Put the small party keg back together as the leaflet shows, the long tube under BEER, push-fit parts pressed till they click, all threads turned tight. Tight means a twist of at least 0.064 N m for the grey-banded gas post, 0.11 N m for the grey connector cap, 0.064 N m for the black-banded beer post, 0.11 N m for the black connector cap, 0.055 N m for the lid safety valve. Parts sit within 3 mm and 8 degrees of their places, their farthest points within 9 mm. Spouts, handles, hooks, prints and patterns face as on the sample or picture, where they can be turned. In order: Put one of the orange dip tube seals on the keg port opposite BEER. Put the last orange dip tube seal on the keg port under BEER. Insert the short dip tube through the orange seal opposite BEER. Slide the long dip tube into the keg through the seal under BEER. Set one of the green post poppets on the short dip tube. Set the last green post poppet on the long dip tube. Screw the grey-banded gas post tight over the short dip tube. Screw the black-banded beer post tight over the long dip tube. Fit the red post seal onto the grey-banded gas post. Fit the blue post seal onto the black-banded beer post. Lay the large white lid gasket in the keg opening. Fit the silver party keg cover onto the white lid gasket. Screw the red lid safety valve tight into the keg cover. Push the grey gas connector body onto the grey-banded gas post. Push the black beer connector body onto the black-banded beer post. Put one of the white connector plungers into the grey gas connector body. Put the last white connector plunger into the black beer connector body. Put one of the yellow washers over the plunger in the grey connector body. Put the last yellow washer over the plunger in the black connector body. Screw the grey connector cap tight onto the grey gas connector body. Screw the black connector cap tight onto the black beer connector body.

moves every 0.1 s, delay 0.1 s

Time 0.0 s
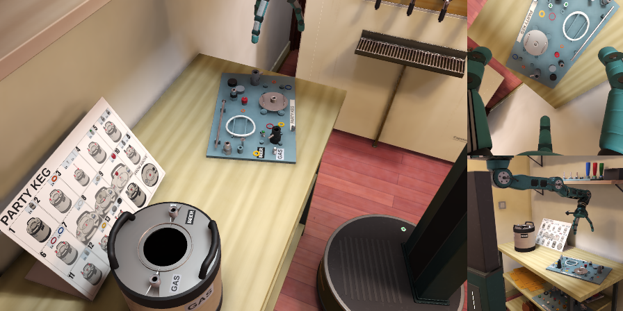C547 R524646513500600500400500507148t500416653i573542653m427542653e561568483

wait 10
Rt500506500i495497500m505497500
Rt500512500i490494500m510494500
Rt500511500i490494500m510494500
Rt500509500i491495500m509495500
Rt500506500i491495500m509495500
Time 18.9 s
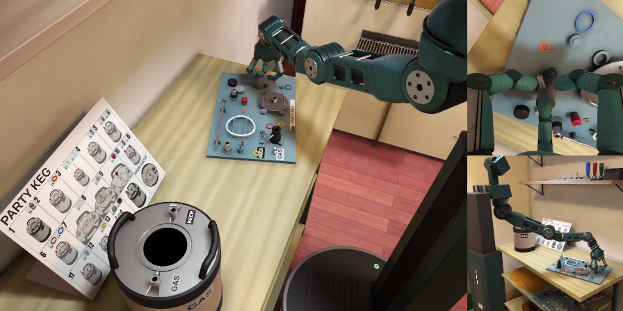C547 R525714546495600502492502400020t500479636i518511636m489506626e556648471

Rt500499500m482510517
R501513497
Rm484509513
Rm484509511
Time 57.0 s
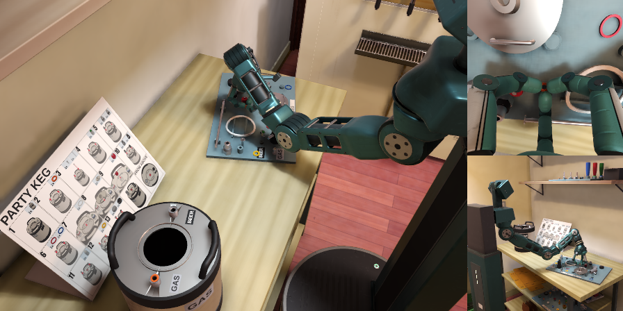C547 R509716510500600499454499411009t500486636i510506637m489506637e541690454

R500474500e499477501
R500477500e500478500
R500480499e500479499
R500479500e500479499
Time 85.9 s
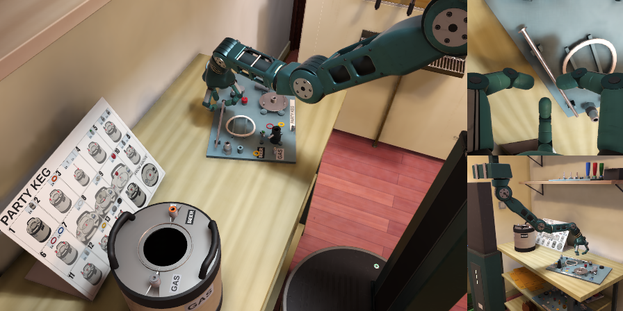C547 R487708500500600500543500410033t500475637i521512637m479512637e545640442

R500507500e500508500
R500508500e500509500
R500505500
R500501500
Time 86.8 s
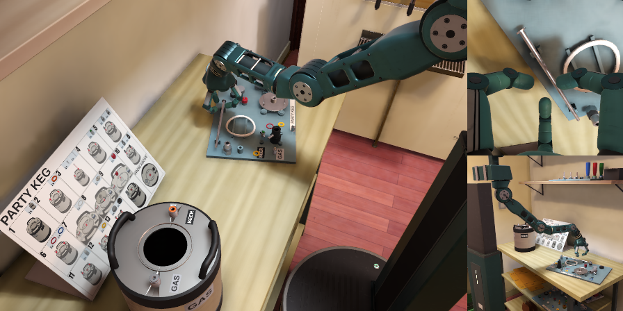C547 R487712500500600500543500410033t500475637i521512637m479512637e545643442

R500518501501500499500
R500518501
R499516500
R500514500
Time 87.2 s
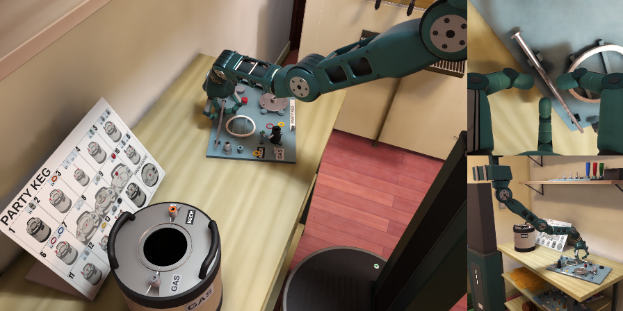C547 R487719500501600500543500410033t500475637i521512637m479512637e542639444

R500508500
hold
hold
hold
Rt500507500i495497500m505497500
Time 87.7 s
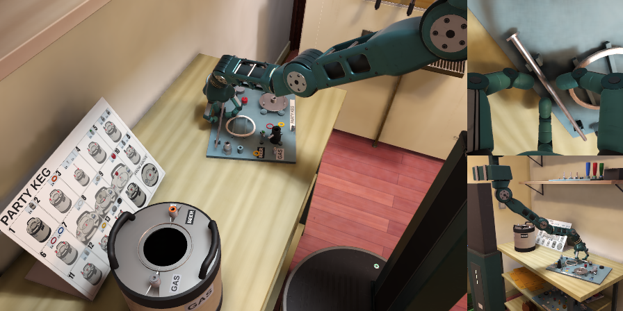C547 R487721500500600501543500410033t500475637i521512637m479512637e541638445

hold
Rm505497500
Rt500504500i495497500m505497500
Rt500503500i495497500m505497500
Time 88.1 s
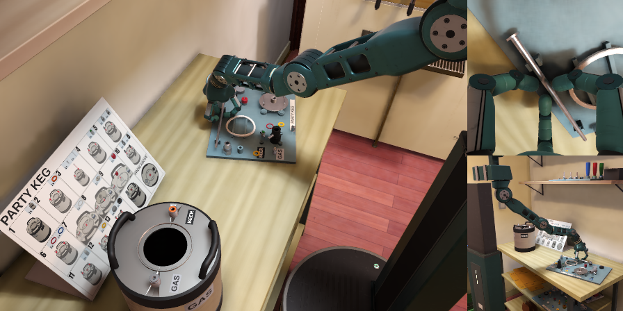C547 R487721500501600501543500410019t500483637i516509637m485509637e541638445

Rt500504500i495497500m505497500
Rt500504499i499500499m505497499
Rt500505499i500500499m505497499
Rt500505500m505497499
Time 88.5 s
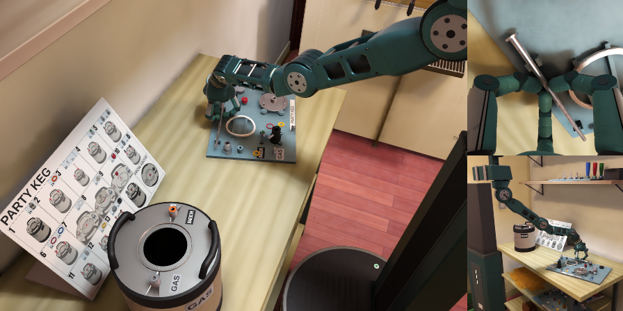C547 R487721500500600501543500410010t500488636i514508637m490506637e541638445

Rt500504500m505497499
Rt500504500m505497499
Rt500505500
Rt500501499i497498498m503498498
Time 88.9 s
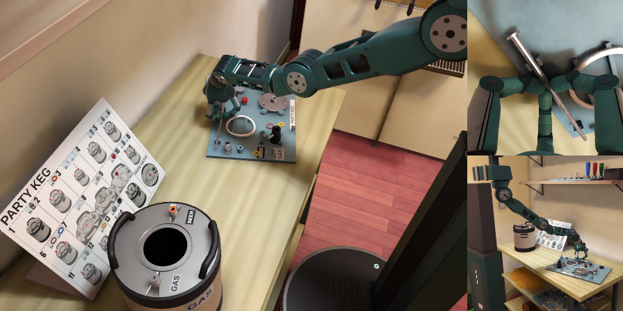C547 R487721500501600501543500410006t500492637i515509637m493504638e541638445

Rt500504495i492495494m507496493
Rt500508493i487493491m512493489
Rt500509492i487492490m513493488
Rt500508494
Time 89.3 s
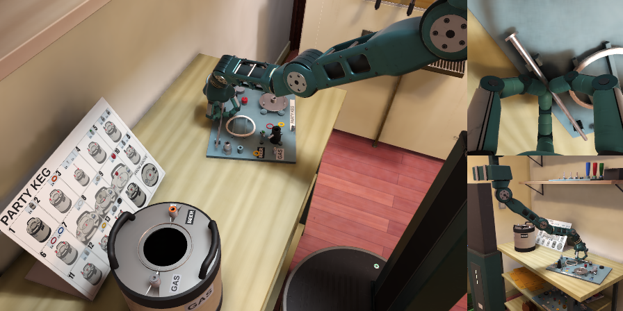C547 R487721500501600501543500410003t500493635i513507635m494503636e541638445

hold
Ri488493492
hold
hold
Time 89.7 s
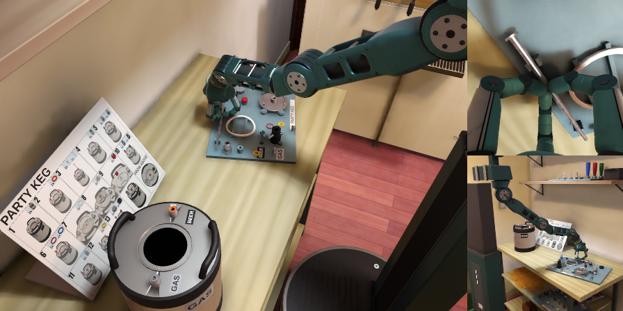C547 R487721500501600501543500410003t500493635i513507635m494503636e541638445

R500493500t500512491i483490486m517490484
R500485500t500513490i481489484m519489482
R500476500t500513489m519489481
R500471500i481489484
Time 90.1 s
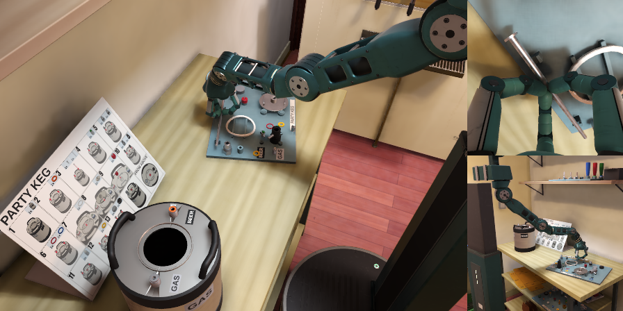C547 R487716500501600501543500410002t500493635i512507635m494503636e544641443

R500471500t500513489
R500476500
R500486500
hold
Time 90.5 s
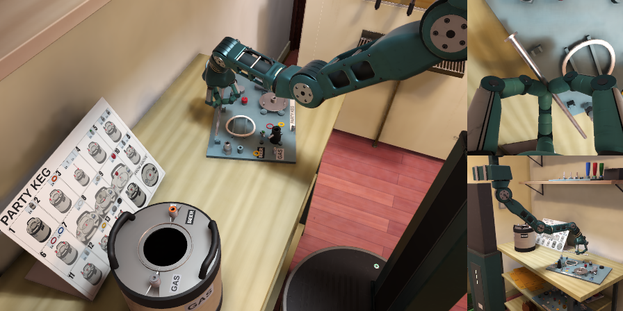C547 R487706500500600501543501410002t500493635i512507635m494503636e545643442

hold
hold
R496489495501498500500
R491478488504496501500
R483471476509493502500
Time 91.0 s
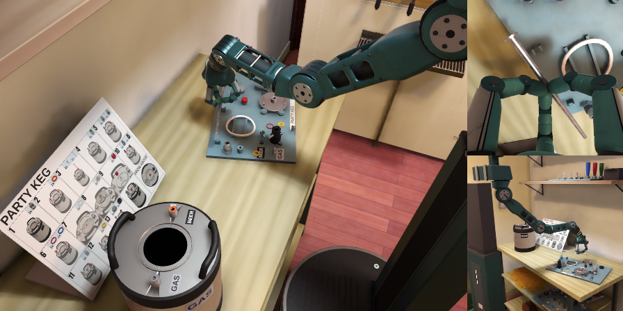C547 R486703499500600502544501410002t500493635i512507635m494503636e545645440

R478471465512490502500
R473469456515487502500
R472468452516486503500
R474467450516485504500
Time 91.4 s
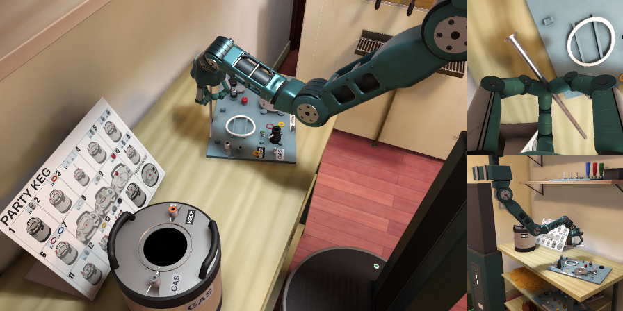C547 R477691485495598520557519420002t500493635i512507635m494503636e547652426

R476467449516485505500
R478467448516485506500
R480467447516485507500
R482467447515485507500
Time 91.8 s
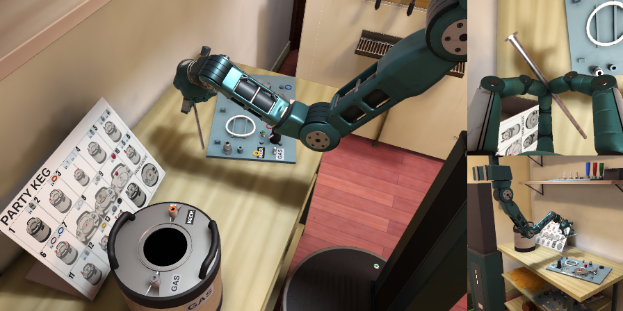C547 R467677464481590539569541440002t500493635i512507635m494503636e550657413

R484467447515485508500
R487468446515485509500
R490468446515485509500
R492468445514485510500
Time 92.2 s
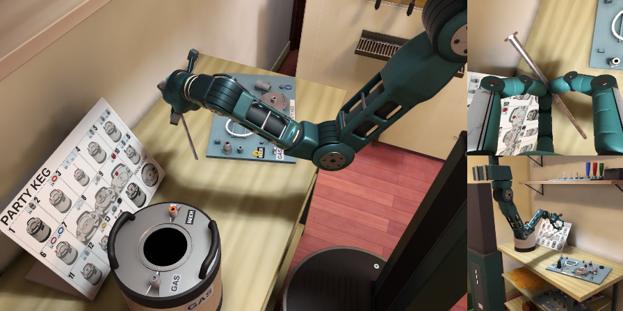C547 R461663442461576551573560467002t500493635i512507635m494503636e556660404

R493468445514485511500
R496468445514485511500
R498467446513485512500
R501468446512485512500
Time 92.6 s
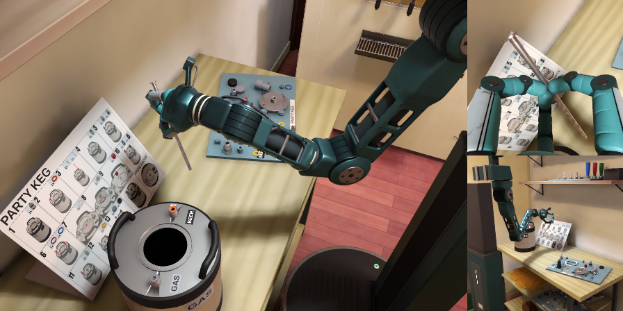C547 R458649419439558555567574495002t500493635i512507635m494503636e562662397

R503468446512485513500
R506469446512484514500
R508468446511484514500
R510469446511484515500
